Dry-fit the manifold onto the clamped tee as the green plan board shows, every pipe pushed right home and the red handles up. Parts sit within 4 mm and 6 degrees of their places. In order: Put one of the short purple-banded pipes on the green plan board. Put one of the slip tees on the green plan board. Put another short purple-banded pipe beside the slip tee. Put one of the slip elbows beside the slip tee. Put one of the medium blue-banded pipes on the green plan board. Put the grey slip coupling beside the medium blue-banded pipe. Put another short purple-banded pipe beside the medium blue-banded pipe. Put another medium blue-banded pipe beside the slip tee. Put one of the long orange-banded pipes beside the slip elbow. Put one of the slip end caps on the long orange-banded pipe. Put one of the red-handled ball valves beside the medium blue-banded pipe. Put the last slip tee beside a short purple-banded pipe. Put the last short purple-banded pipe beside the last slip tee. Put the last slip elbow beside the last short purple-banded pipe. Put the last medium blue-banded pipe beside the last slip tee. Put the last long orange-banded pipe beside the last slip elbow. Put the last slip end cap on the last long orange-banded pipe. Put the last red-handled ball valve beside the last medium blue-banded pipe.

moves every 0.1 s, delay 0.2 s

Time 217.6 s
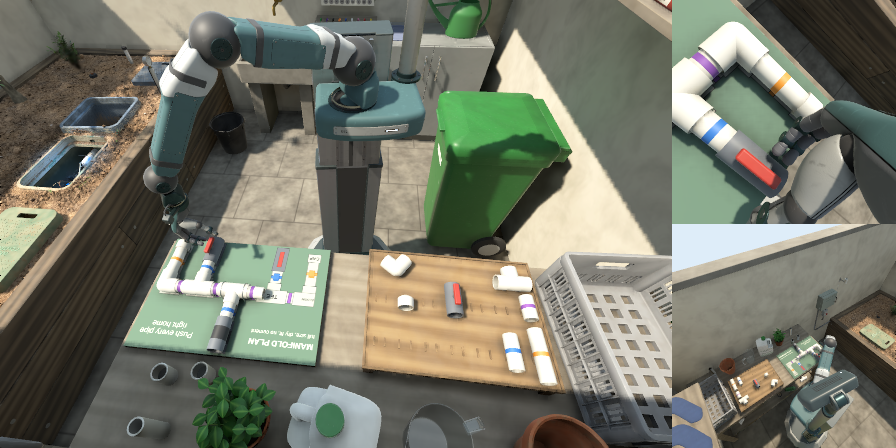C552 R396692383560580494421560508053t512505624i524573625m507573625e439566415

Rt502489500i500518501m500515501
Rt502486500i500526500m500525501
Ri500524499m500525500
Rt501491498
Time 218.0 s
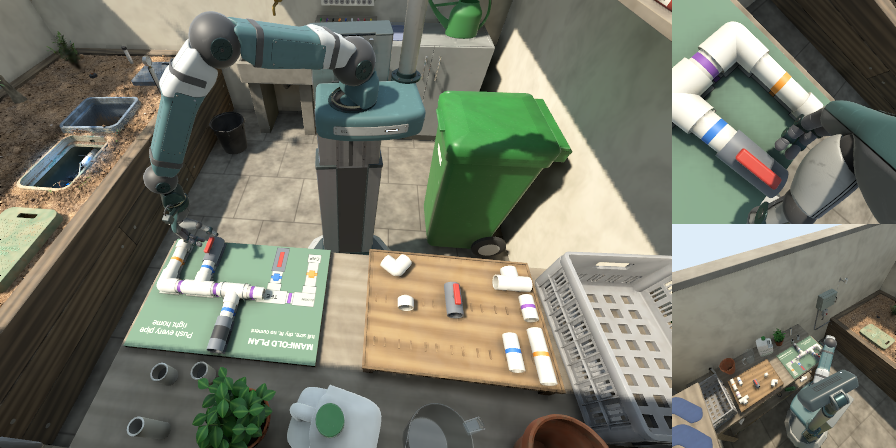C552 R396692383560580494421560508070t514500625i524586626m507584626e439566415

hold
Rt500497499i500502500
hold
hold
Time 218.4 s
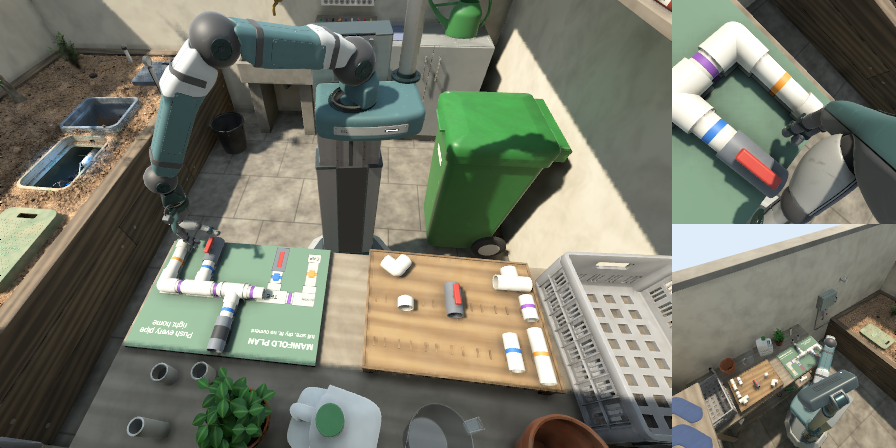C552 R396692383560580494421560508096t515489623i524605624m507606625e439566415

hold
R501489500t500514502i500490501m500490500
R504477499t500517501i500488500m500488500
R516468496500498500500t500515501i500489500m500488500
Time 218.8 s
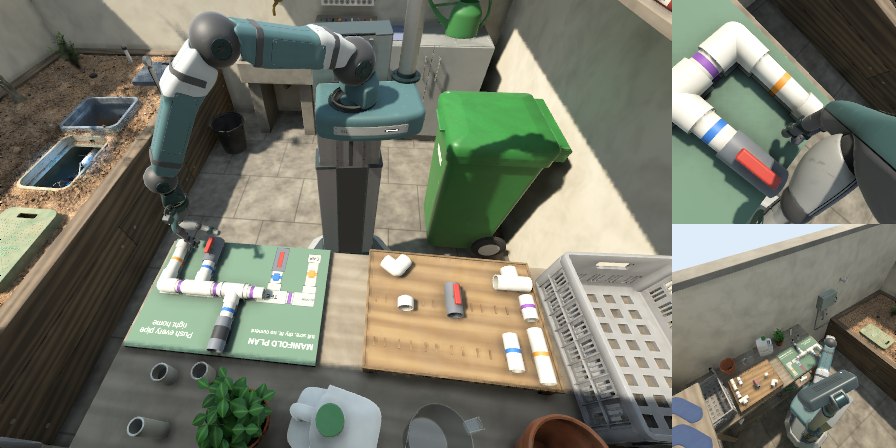C552 R396692383560580494421560508096t515488623i524604625m507606625e439566415

R532467494500495500500t500510500i500491499m500488500
R548474490500492500500t500513500i500488500m500488500
R560483487500490500500t500506500i500487500m500488500
R566491486500489499500t500504500i500494500m500490500
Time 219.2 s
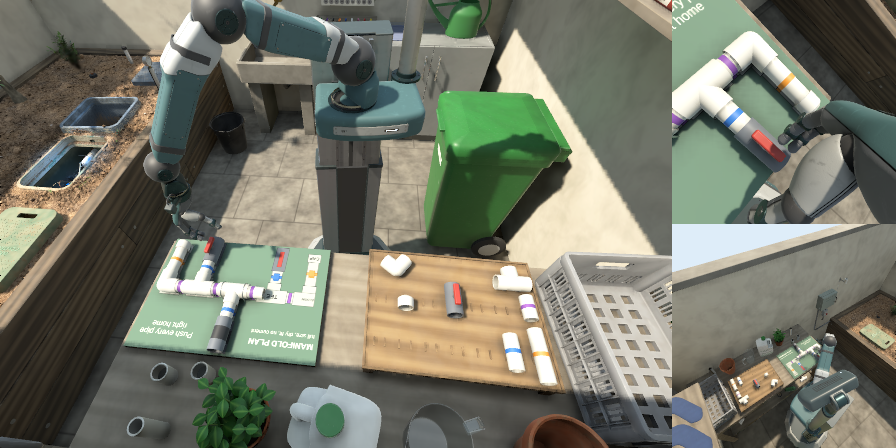C552 R405679382560580496420560505068t515506625i524589625m507590625e445554416

R567496486501488499500t500503500i500495500m500495500
R567498486501487499500m500497500
R566498486500486500500
R567498486500486500500m500498500
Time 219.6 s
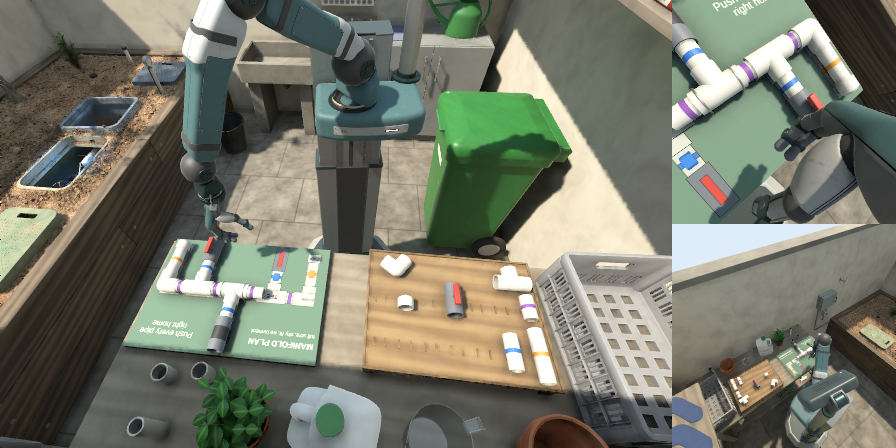C552 R432676376560580506420560492051t515513625i524579625m507579625e457542411

R567498486500485500500t500506499i500496499m500496499
R566498485501484500500t500502500i500499500m500499500
R566498485501484500500t500501500i500501500
R567498485500483500500t500498500
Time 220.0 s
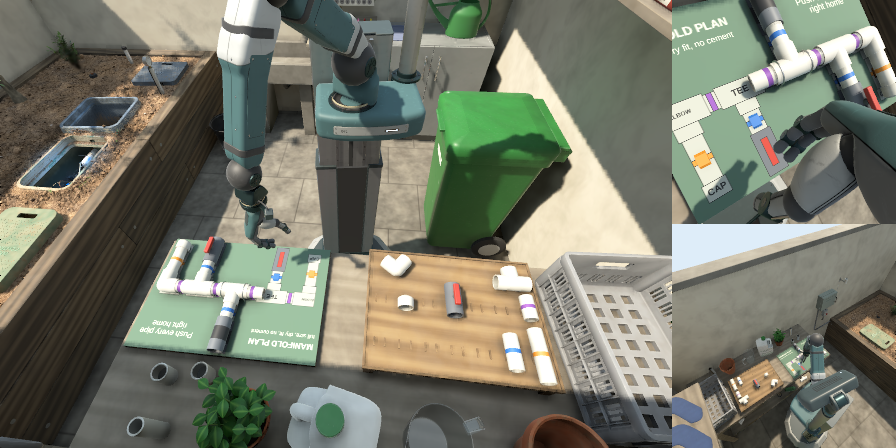C552 R460675371557580519424560474044t515517624i524576625m507576625e471536404

R567498485500483500500
R567498485500483500500
R567498485500483500500
R568498485500483500500
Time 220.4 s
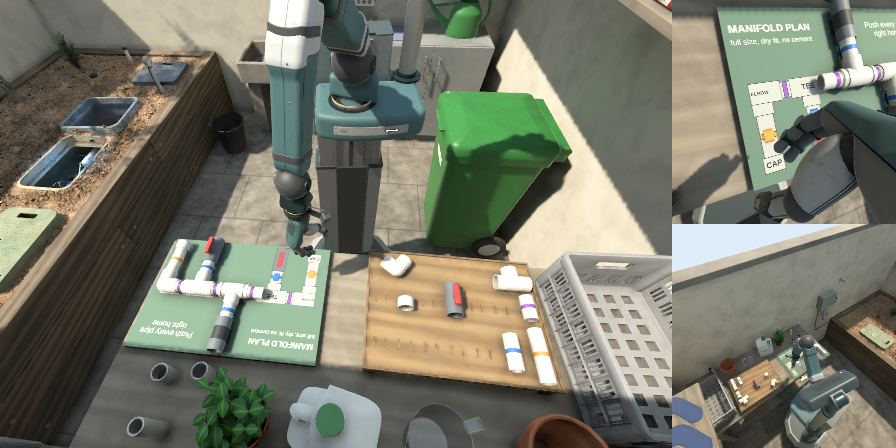C552 R488674366551580532433560457046t515516624i524577625m507577625e488534398

R568498484500483500500
R568498484500482500500
R568498485500482500500
R568498485500483500500
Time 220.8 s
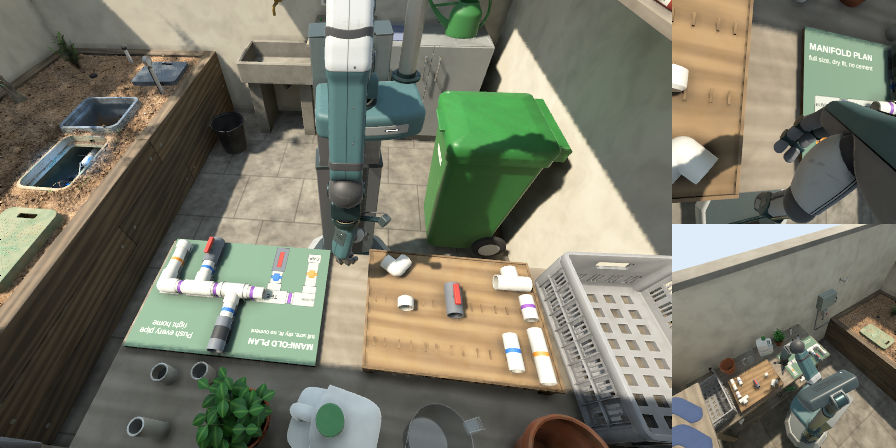C552 R516673361541580544446560441046t515516624i524578625m507577625e506533394

R568498485500484500500
R568498484500484500500
R569498484500485500500
R568498485500486500500
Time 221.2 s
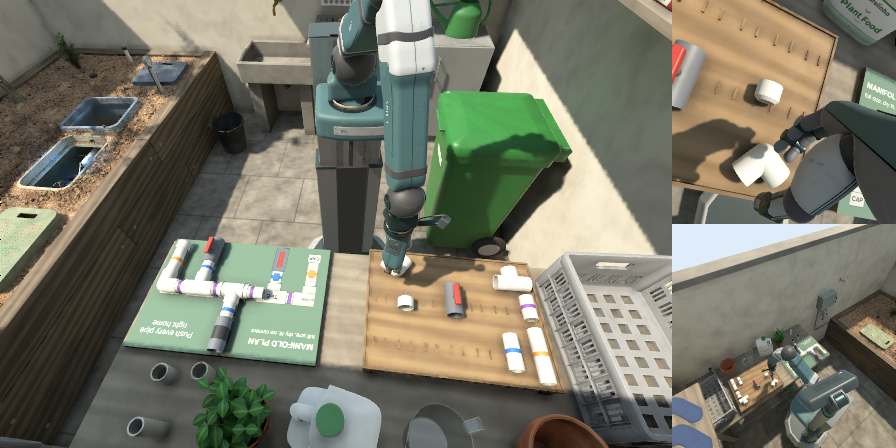C552 R543673356529580553462560430046t515516624i524578625m507577625e523536393

R568498485500486500500
R568498485499487500500
R568499485499488500500
R566499486499489500500
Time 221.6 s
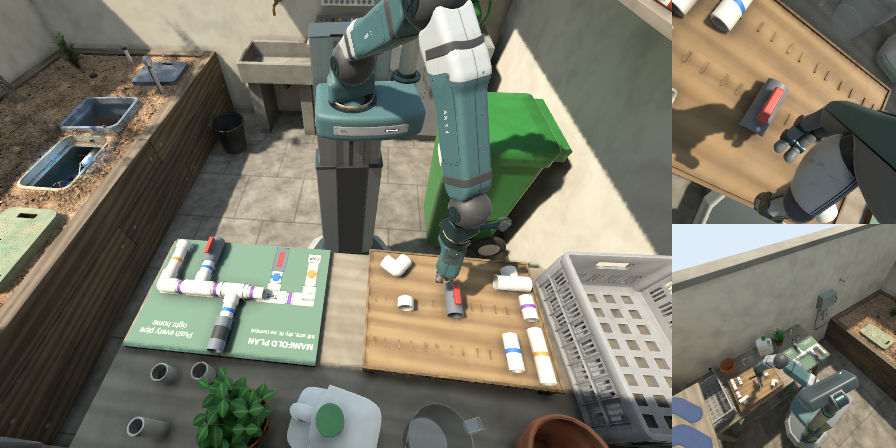C552 R571672350517580558477561424046t515516624i524578625m507577625e539542392

R563500487499490500500
R555503489499492500500
R544506491500495500500
R529509494
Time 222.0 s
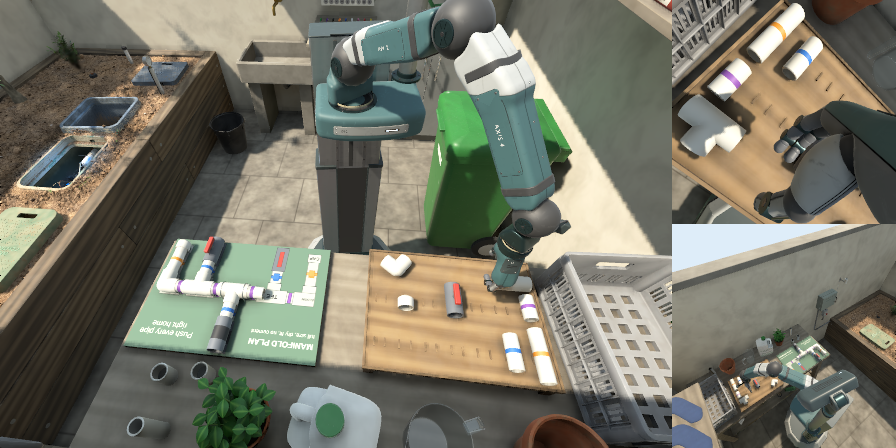C552 R598672345508580560490560421046t515516624i524578625m507577625e552553392

R515511496499499499500
R505508498
hold
R500500500
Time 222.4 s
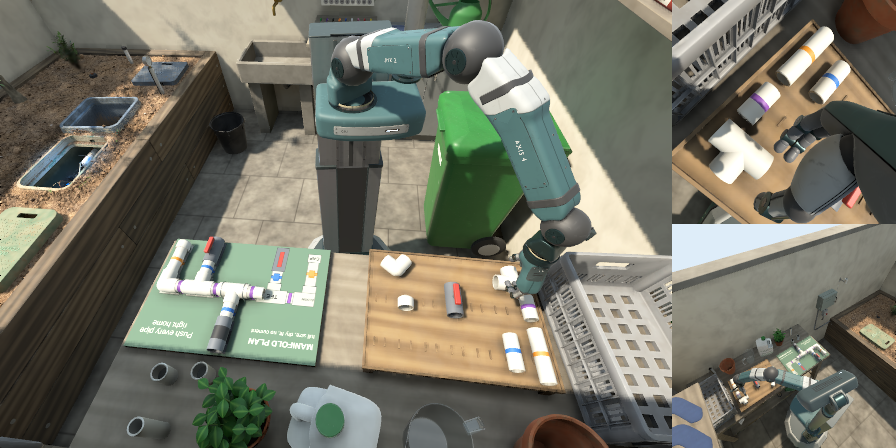C552 R609676343505580560493560421046t515516624i524578625m507577625e559564391

R500500500500500500500
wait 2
R504513500
R507526500
R508532500
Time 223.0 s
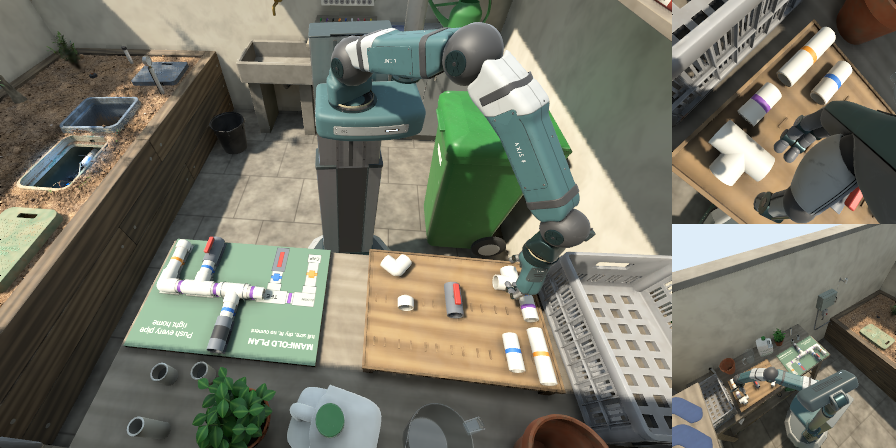C552 R609676343505580560493560420046t515516624i524578625m507577625e559565391

R506527500
R502520502
R500515503
R500511503
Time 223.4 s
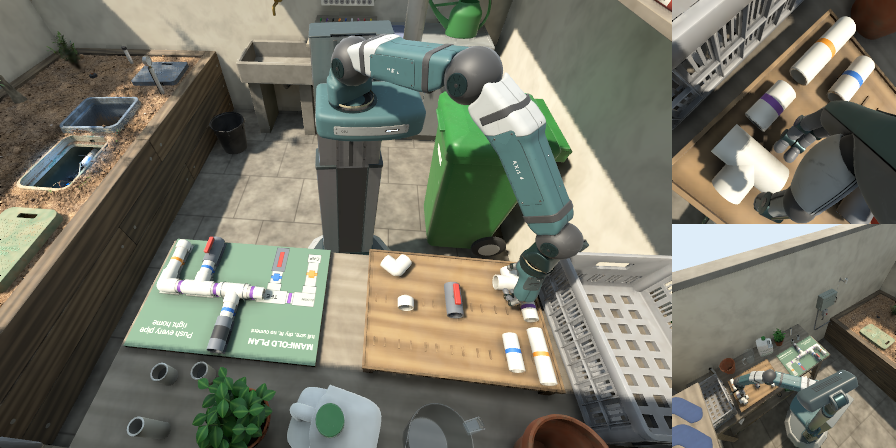C552 R612687343505580560493560421046t515516624i524578625m507577625e562574389

R500508503
R500505502
R500503501
hold
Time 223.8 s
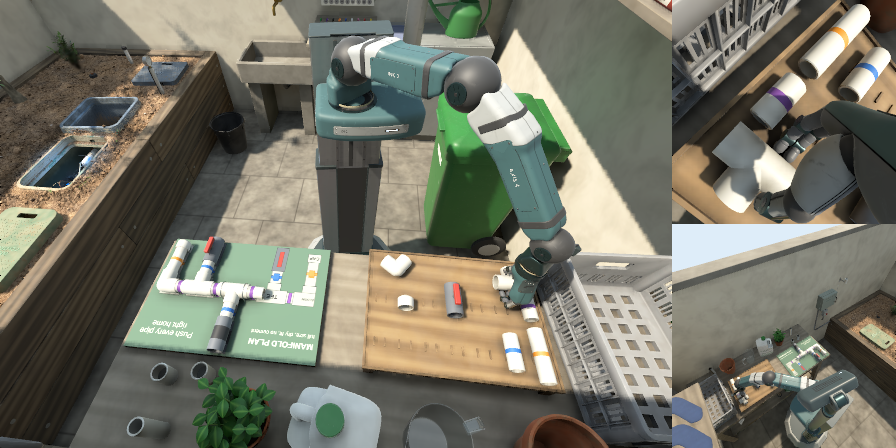C552 R612692344505580560493560420046t515516624i524578625m507577625e563577389

hold
Rt500505500i500496500m500495500
hold
Rt500505500i500496500m500495500
Rt500504500i500496500m500495500
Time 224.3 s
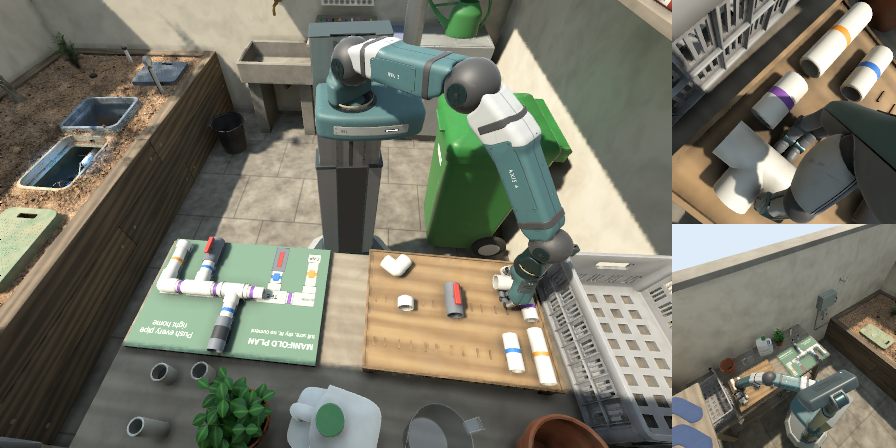C552 R612693344506580560493560420045t515517624i524576625m507576625e563578389

Rt500499500i500496500m499500500
Rt500501500i500501500m500499500
Rt500506499i500499500m500497499
Rt501512498i499497499m500494498
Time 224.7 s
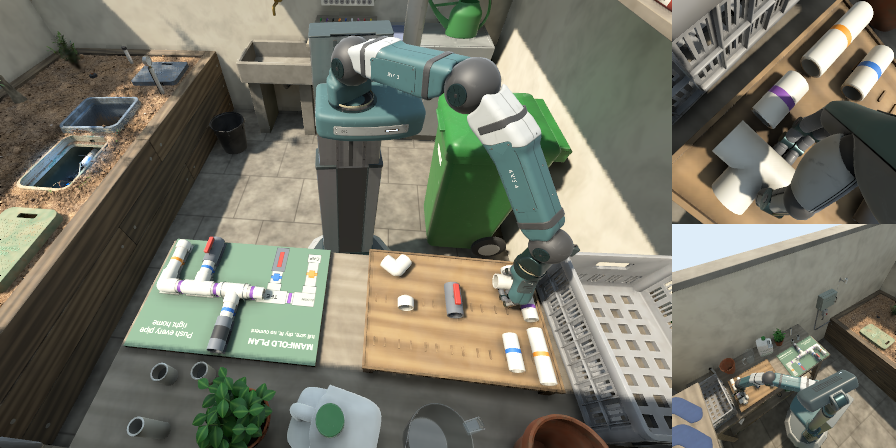C552 R612693344505580560493560420037t515520624i524572625m507572626e563578389

Rt501514497i499494499m500493498
hold
Ri500494499m499492498
hold
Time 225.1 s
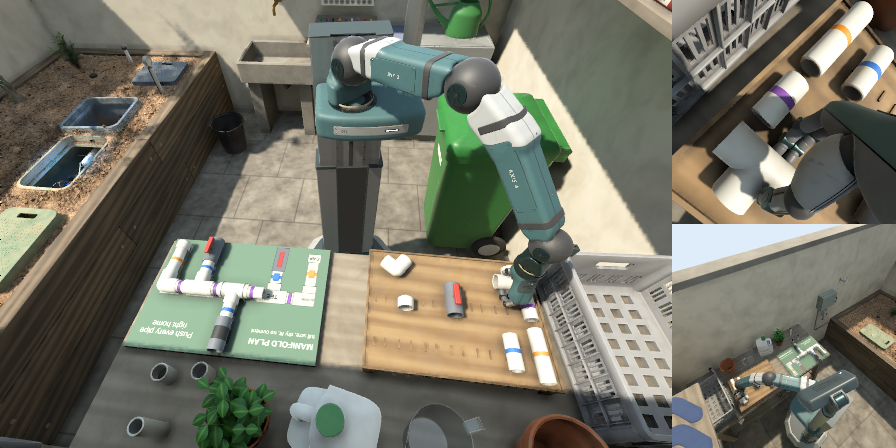C552 R612693344505580560493560420035t515521624i524572625m507572625e563578389

hold
R499490500
R498478500
R492465500
R483459500
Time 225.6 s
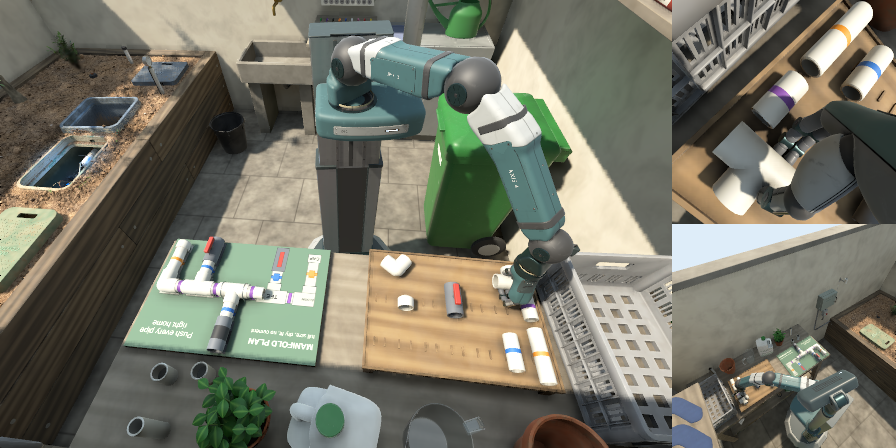C552 R612692344505580560493560420035t515522624i524572625m506571625e563577389

R465463499
R449473499
R439486499
R436496499
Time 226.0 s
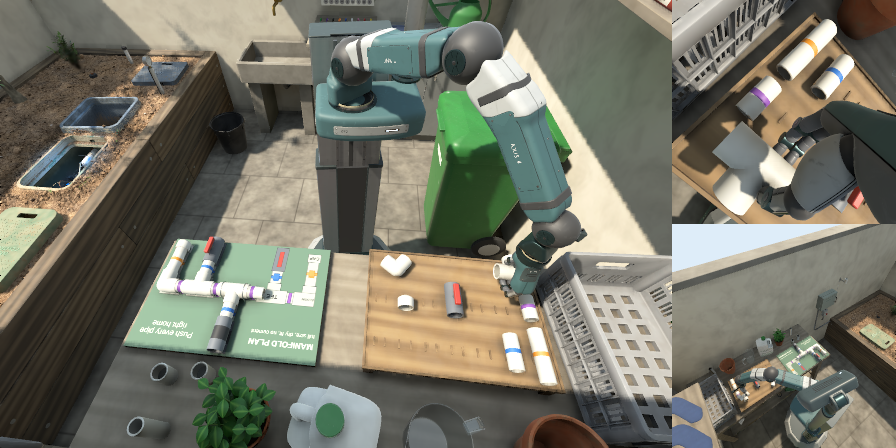C552 R605677344506580559493560420035t515522624i524572625m506571625e558562391

R436502499
R436503499
R435504499
R435504499
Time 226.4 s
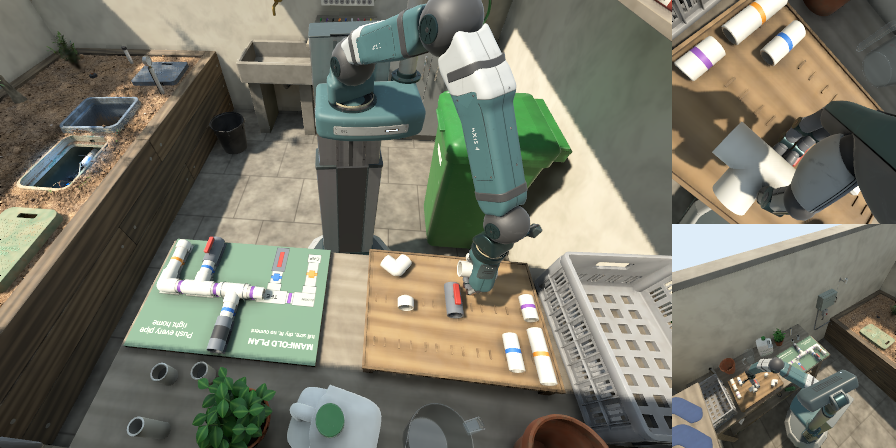C552 R579674343506580559493560420035t515522624i524572625m506571625e545550389

R436504499
R436504499
R436504500
R436503500
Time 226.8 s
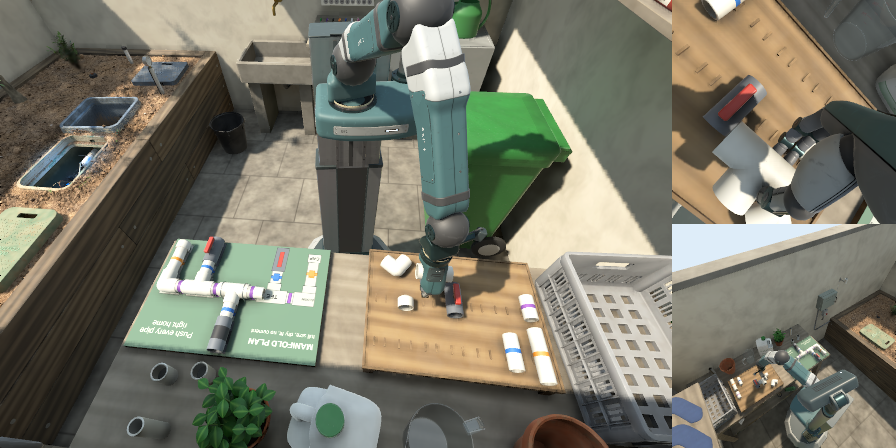C552 R552675343506580560493560420035t515522624i524572625m506571625e531546387

R436503499
R435504499
R436504498
R436504498500500500500
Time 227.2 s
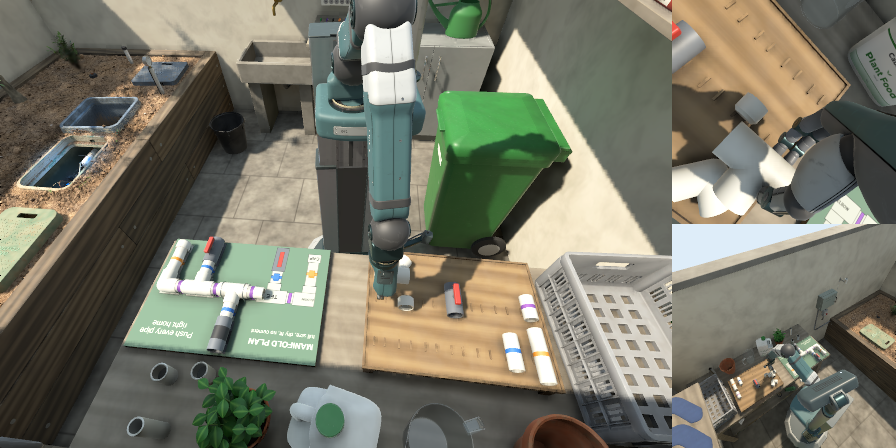C552 R525677342506580560493560420035t515522624i524572625m506571625e516545384

R436504499
R436504499
R436504499500500500500
R436505499
